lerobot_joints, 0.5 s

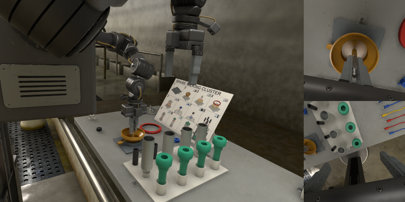R joints 141 13 -119 130 -46 29 -154, 372 -103 380, 0 0 -100, 0 -100 0, 110. L joints 83 33 -115 124 -69 -21 95, 376 227 71, 0 0 -100, 99 13 0, 10. Torso joints 821. Base. Camera 63 -543 460, 44 85 -29, 89 -44 7
{"right_j1.pos": 141.2, "right_j2.pos": 12.5, "right_j3.pos": -118.8, "right_j4.pos": 129.8, "right_j5.pos": -46.2, "right_j6.pos": 29.1, "right_j7.pos": -154.2, "right_grip.pos": 100, "left_j1.pos": 82.5, "left_j2.pos": 33.0, "left_j3.pos": -114.9, "left_j4.pos": 123.5, "left_j5.pos": -68.9, "left_j6.pos": -20.8, "left_j7.pos": 95.2, "left_grip.pos": 9, "t1.pos": 820.8, "forward.pos": 0.0, "left.pos": 0.0, "turn_left.pos": 0.0}

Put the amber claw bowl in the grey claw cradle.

{"right_j1.pos": 141.2, "right_j2.pos": 12.6, "right_j3.pos": -118.8, "right_j4.pos": 129.8, "right_j5.pos": -46.2, "right_j6.pos": 29.1, "right_j7.pos": -154.1, "right_grip.pos": 100, "left_j1.pos": 83.4, "left_j2.pos": 33.0, "left_j3.pos": -114.6, "left_j4.pos": 124.6, "left_j5.pos": -69.5, "left_j6.pos": -20.2, "left_j7.pos": 96.4, "left_grip.pos": 36, "t1.pos": 820.6, "forward.pos": 0.2, "left.pos": 0.0, "turn_left.pos": 0.0}
